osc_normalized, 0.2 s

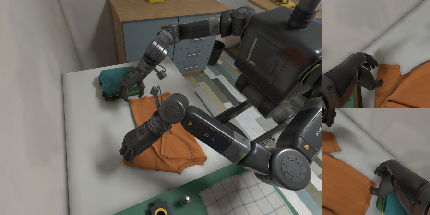R 598 -142 828, 0 0 -100, 100 -1 0, 44, tips 15 18 124, 21 76 125, 4 77 125, -12 77 122, -28 79 109. L 652 95 829, -1 0 -100, -100 0 1, 45, tips 15 -17 124, 21 -77 125, 4 -77 125, -13 -78 122, -28 -80 109. Base. Camera 714 350 1364, -30 -57 -77, -92 38 7

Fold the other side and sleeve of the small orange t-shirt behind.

[0.047, -0.006, -0.022, 0.000, 0.000, 0.000, 0.07, 0.000, 0.000, 0.000, -0.001, 0.006, 0.000, 0.000, 0.000, 0.000, 0.000, 0.000, 0.000, 0.000, 0.000, 0.000, 0.061, -0.023, -0.026, 0.000, 0.000, 0.000, 0.05, 0.000, 0.000, 0.000, 0.000, 0.000, 0.000, 0.000, 0.000, 0.000, 0.000, 0.000, 0.000, 0.000, 0.000, 0.000, 0.000, 0.000, 0.000]
